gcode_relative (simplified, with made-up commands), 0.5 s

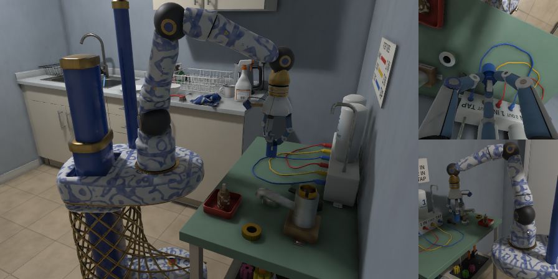R 455 -85 145, -1 0 -100, 56 83 0, 21, tips 0 -17 147, 18 10 147, -15 10 147. Base. Camera 259 -934 501, -1 92 -39, 100 1 1

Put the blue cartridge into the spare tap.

G91 G1 X16.2 Y-106.4 Z31.8 A0.0 B-0.2 C-3.7 S5.9
